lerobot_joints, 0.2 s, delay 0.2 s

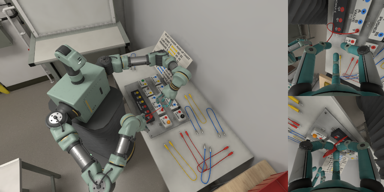R joints 82 28 -75 126 -125 91 94, 393 21 152, 7 47 -88, -92 37 12, 9, tips 0 -15 131, 9 6 131, -10 7 131. L joints 90 38 -69 93 -119 139 96, 455 173 222, -30 -22 -93, 2 97 -24, 29, tips 0 23 146, 19 -11 147, -19 -11 147. Torso joints 326. Base. Camera 564 -352 1044, -23 52 -82, 91 41 0
{"right_j1.pos": 81.5, "right_j2.pos": 27.7, "right_j3.pos": -74.6, "right_j4.pos": 125.9, "right_j5.pos": -124.7, "right_j6.pos": 91.3, "right_j7.pos": 93.6, "right_grip.pos": 7, "right_thumb_x.pos": 0.0, "right_thumb_y.pos": -15.4, "right_thumb_z.pos": 131.4, "right_index_x.pos": 9.0, "right_index_y.pos": 5.9, "right_index_z.pos": 131.2, "right_middle_x.pos": -9.7, "right_middle_y.pos": 6.6, "right_middle_z.pos": 131.0, "left_j1.pos": 89.7, "left_j2.pos": 38.1, "left_j3.pos": -69.4, "left_j4.pos": 92.8, "left_j5.pos": -119.5, "left_j6.pos": 138.6, "left_j7.pos": 95.9, "left_grip.pos": 20, "left_thumb_x.pos": 0.0, "left_thumb_y.pos": 22.7, "left_thumb_z.pos": 146.1, "left_index_x.pos": 19.4, "left_index_y.pos": -11.0, "left_index_z.pos": 146.9, "left_middle_x.pos": -19.0, "left_middle_y.pos": -11.0, "left_middle_z.pos": 146.6, "t1.pos": 325.7, "forward.pos": 0.0, "left.pos": 0.0, "turn_left.pos": 0.0}

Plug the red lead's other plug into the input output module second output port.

{"right_j1.pos": 81.5, "right_j2.pos": 27.8, "right_j3.pos": -74.6, "right_j4.pos": 126.0, "right_j5.pos": -124.7, "right_j6.pos": 91.3, "right_j7.pos": 93.6, "right_grip.pos": 0, "right_thumb_x.pos": 0.0, "right_thumb_y.pos": -7.7, "right_thumb_z.pos": 126.0, "right_index_x.pos": 8.8, "right_index_y.pos": 0.7, "right_index_z.pos": 129.1, "right_middle_x.pos": -10.2, "right_middle_y.pos": 1.3, "right_middle_z.pos": 129.8, "left_j1.pos": 78.7, "left_j2.pos": 27.8, "left_j3.pos": -57.5, "left_j4.pos": 74.2, "left_j5.pos": -105.6, "left_j6.pos": 142.9, "left_j7.pos": 104.2, "left_grip.pos": 20, "left_thumb_x.pos": 0.0, "left_thumb_y.pos": 21.9, "left_thumb_z.pos": 146.1, "left_index_x.pos": 19.3, "left_index_y.pos": -11.1, "left_index_z.pos": 146.9, "left_middle_x.pos": -19.3, "left_middle_y.pos": -11.1, "left_middle_z.pos": 146.7, "t1.pos": 325.6, "forward.pos": 0.0, "left.pos": 0.0, "turn_left.pos": 0.0}
